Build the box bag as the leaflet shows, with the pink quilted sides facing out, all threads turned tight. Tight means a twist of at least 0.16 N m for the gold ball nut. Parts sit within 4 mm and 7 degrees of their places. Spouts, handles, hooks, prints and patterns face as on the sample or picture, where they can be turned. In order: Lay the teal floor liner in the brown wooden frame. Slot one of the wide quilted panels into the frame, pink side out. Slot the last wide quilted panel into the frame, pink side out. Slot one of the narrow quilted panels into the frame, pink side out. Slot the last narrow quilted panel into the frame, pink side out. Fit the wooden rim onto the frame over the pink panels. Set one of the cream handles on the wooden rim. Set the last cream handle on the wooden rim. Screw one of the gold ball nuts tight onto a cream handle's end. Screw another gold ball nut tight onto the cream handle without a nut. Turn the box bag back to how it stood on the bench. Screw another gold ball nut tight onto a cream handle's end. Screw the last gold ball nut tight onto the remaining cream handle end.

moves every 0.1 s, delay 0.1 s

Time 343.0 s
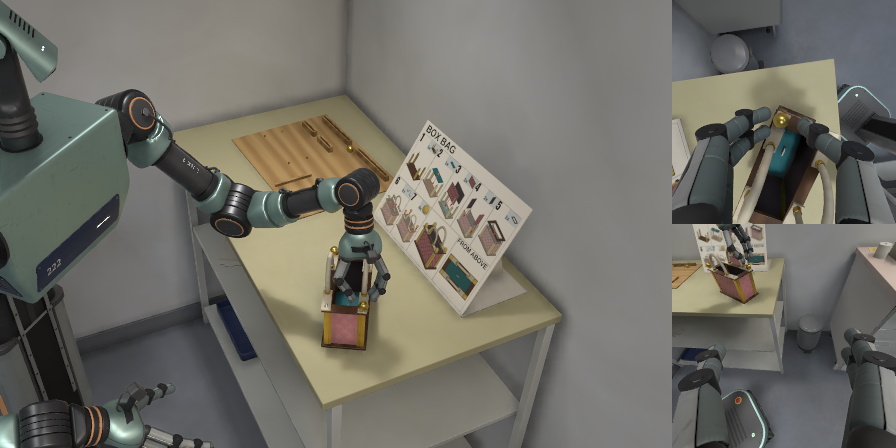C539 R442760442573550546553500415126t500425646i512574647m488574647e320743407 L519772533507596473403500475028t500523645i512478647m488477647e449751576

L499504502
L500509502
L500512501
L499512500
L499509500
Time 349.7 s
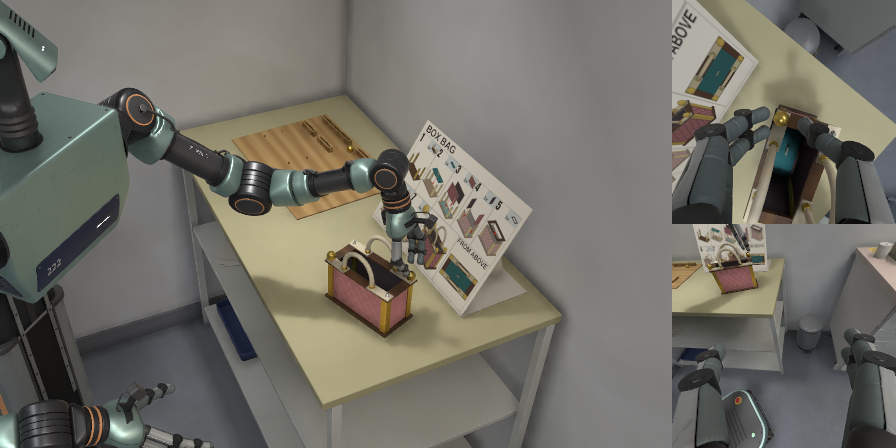C539 R442760442573550546553500415126t500425646i512574647m488574647e320743407 L546772557524596486450500414030t500524646i512477647m488477646e458741582

hold
L500498501500497501500
L502496504500494502500
L505493514500489503500
L508492526499486503500
L509491538498489502500
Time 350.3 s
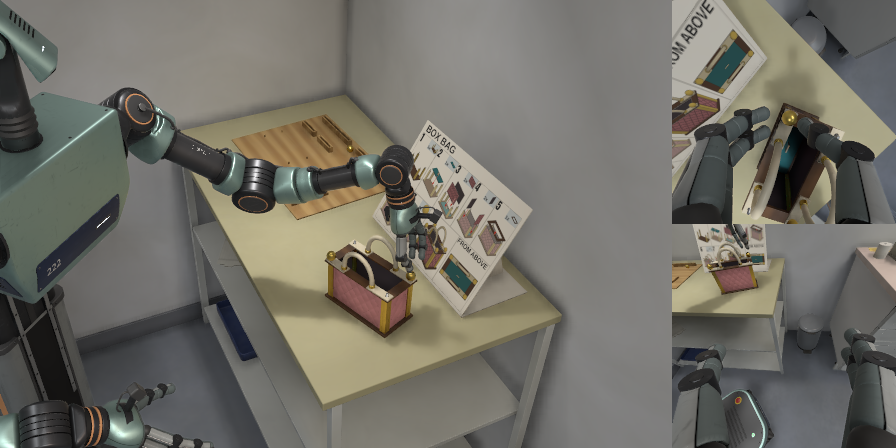C539 R442760442573550546553500415126t500425646i512574647m488574647e320743407 L548771561522597489460498408030t500524646i512477647m488477646e460739582

L506492547498494501500
L498495550499497501500
L489499550500499501500
L478504544501500502500
L469507540503500504500
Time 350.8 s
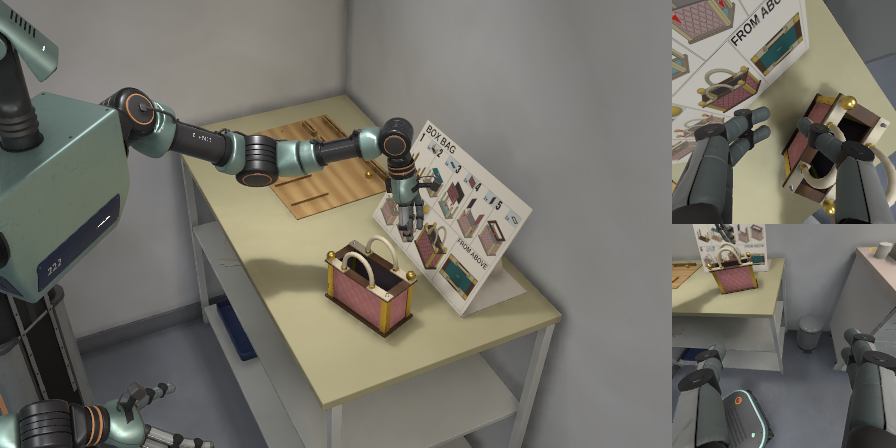C539 R442760443573550546553500415126t500425646i512574647m488574647e320743407 L547769585520597489469496405030t500524646i512477647m488477646e459732596

L462510533504499505500
L460512528504498505500
L458513526505497505500
L458513526506496505500
L462511525506496504500
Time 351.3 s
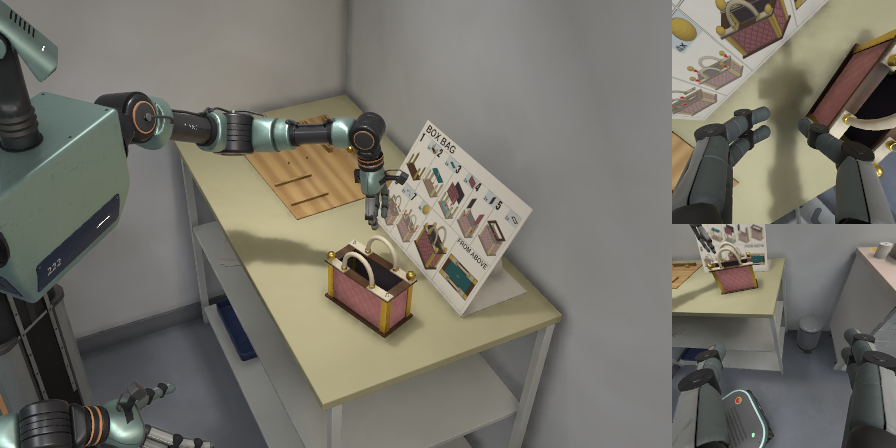C539 R442760443573550546553500415126t500425646i512574647m488574647e320743407 L527776602512599498472501404030t500524646i512477647m488477646e444729618

L468508522505495503500
L477505516503496502500
L486502510502498501500
L494500505501499501500
hold
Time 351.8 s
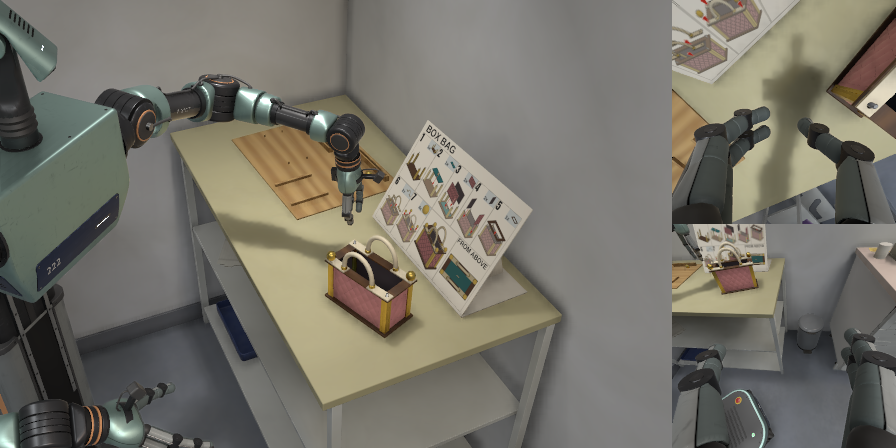C539 R442760443573550546553500415126t500425646i512574647m488574647e321743407 L514780611508600506478507403030t500524646i512477647m488477646e434714633

hold
L498499500
hold
hold
hold
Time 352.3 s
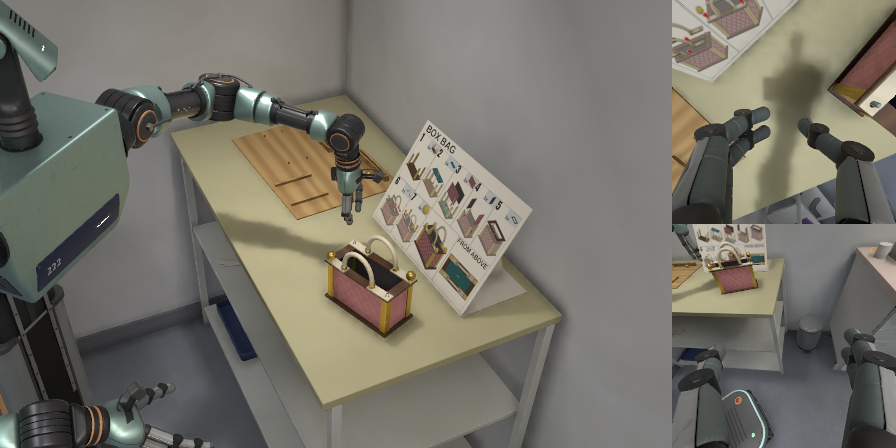C539 R442760443573550546553500415126t500425646i512574647m488574647e321743407 L514780612508600505479507403030t500524646i512477647m488477646e434713633

B499507502
B497519504
B494533507
B491544510
B489553512
B489559513
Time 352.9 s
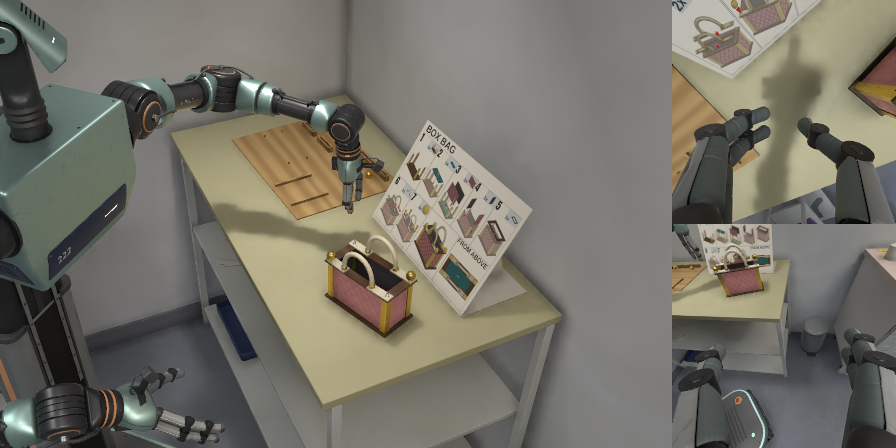C539 R445760455572550548555501416126t500425646i512574647m488574647e325743419 L514779626508600506481508402030t500524646i512477647m488477646e434713647

B488562514
B488560514
B489557513
B490551512
B492543510
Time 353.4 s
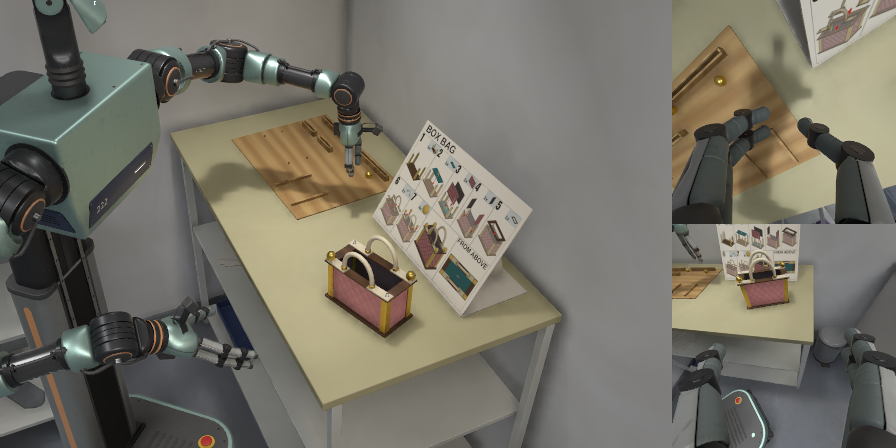C539 R455760494570550551559500419126t500425646i512574647m488574647e336743449 L515780667507600506485507401030t500524646i512477647m488477646e434713683

B494532508
B497519505
B499507502
hold
hold
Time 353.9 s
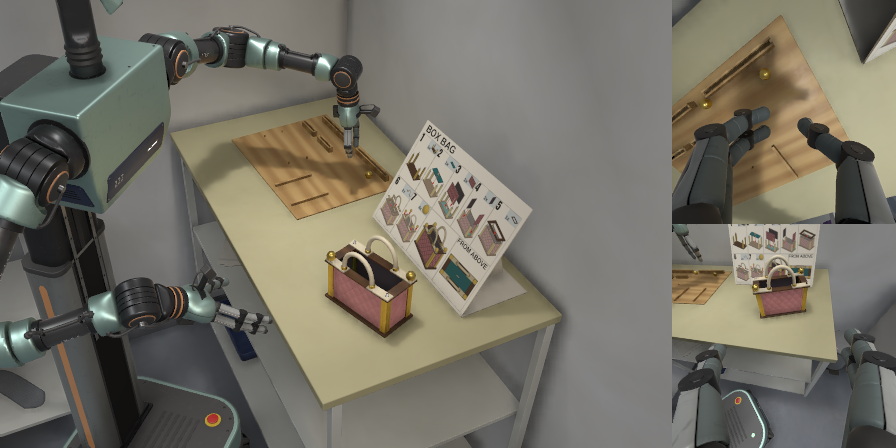C539 R459760511568550553561500421126t500425646i512574647m488574647e341742463 L514780686507600506488507401030t500524646i512477647m488477646e433713699

hold
hold
hold
hold
hold
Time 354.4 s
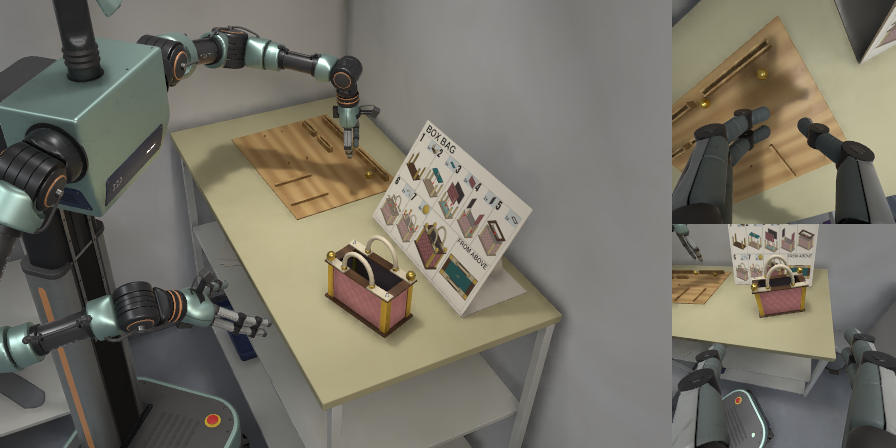C539 R458760510568550553561500421126t500425646i512574647m488574647e341743463 L514780685507600506488507401030t500524646i512477647m488477646e433713699

hold
L499501505
L500505513499499500500
L500510526499498499500
L501515537498497499500
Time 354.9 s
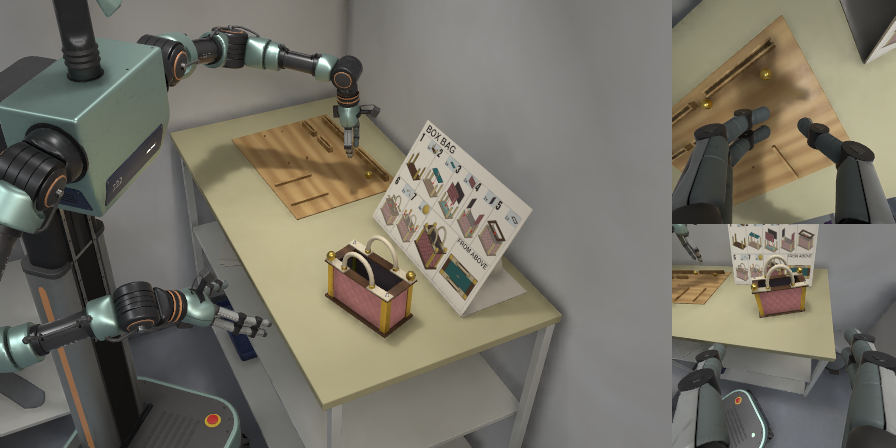C539 R458760510569550553561500421126t500425646i512574647m488574647e341743464 L515781689507600505489506401030t500524646i512477647m488477646e433712700

L501518545498497498500
L501519548498496497500
L500519549498496496500
L499520550498496495500
L497518547498496495500
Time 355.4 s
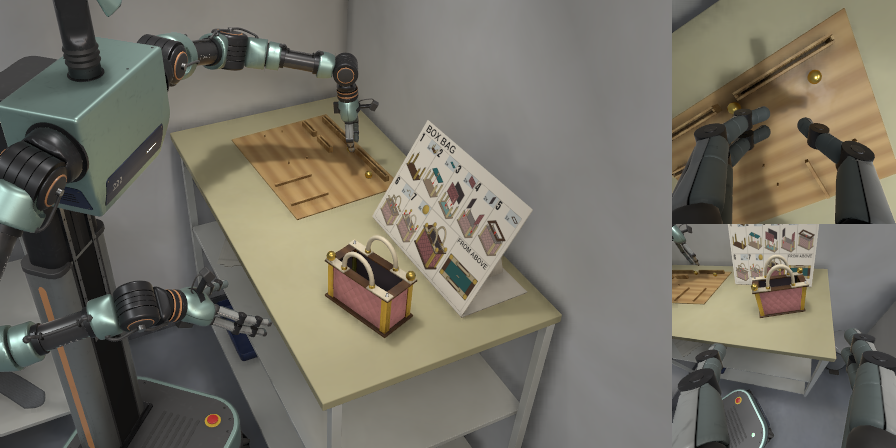C539 R458760510568550553561500421126t500425646i512574647m488574647e341743464 L516792714512599501496502400030t500524646i512477647m488477646e433716698

L497516541499496496500
L497512529500497497500
L498507517500498498500
L498501508
L499499502501500499500
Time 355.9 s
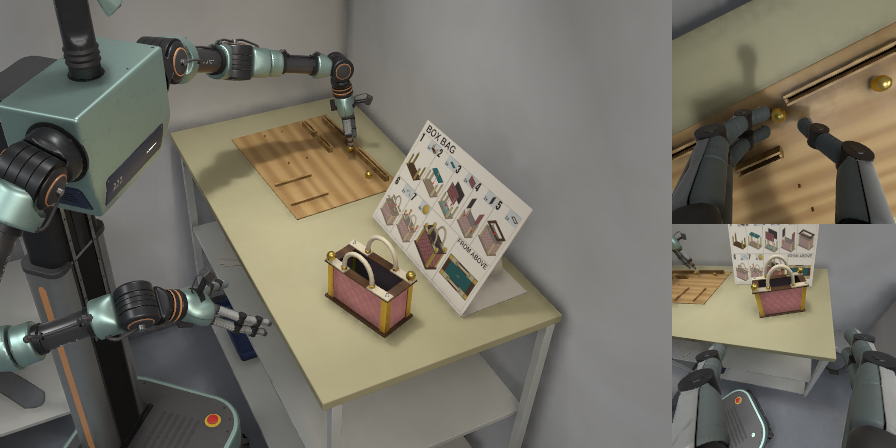C539 R459760510568550553561500421126t500425646i512574647m488574647e341743464 L515799730517599499501499400030t500524646i512477647m488477646e437721694

hold
hold
L498503500
L498509500
L499514499
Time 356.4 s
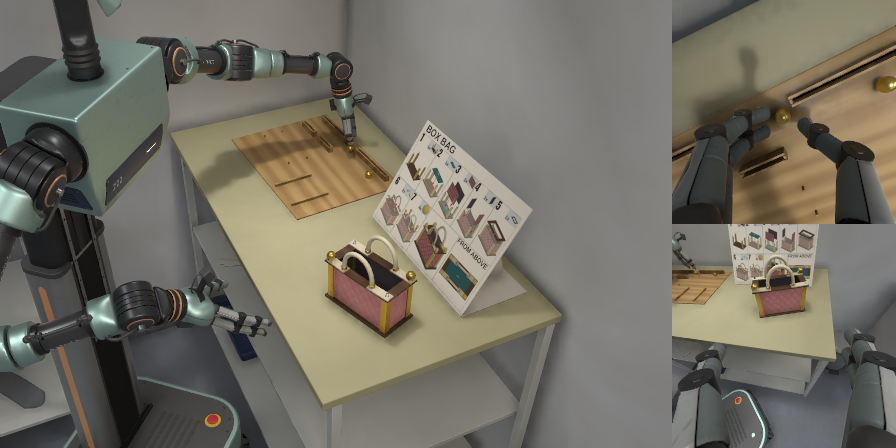C539 R458760510568550553561500421126t500425646i512574647m488574647e341743464 L515800731518598500501500400030t500524646i512477647m488477646e437721694

L500515499
L499513499
L498510500
L499505500500500500500m500497501
hold
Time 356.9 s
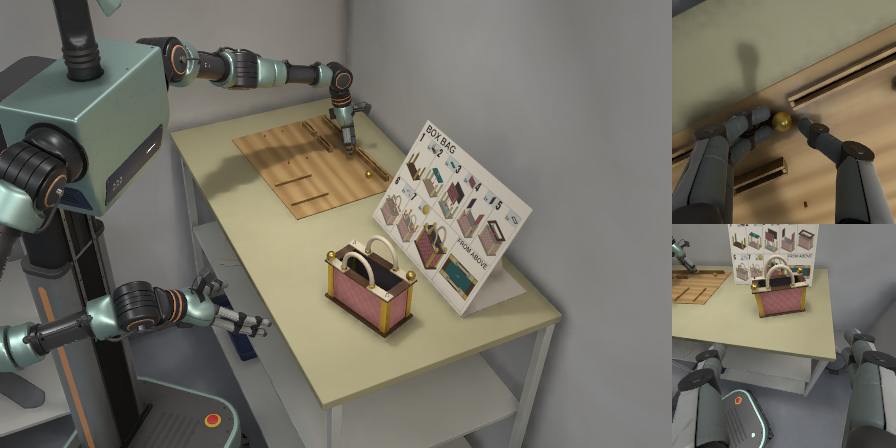C539 R458760510569550553561500421126t500425646i512574647m488574647e341743464 L515807731518598500501500400029t500524646i512477647m488479646e440725690

Lm500496502
hold
Lt500496500i500504500m500501501
Lt500495500i500505500m500504500
Lt500495500i500505500m500505500
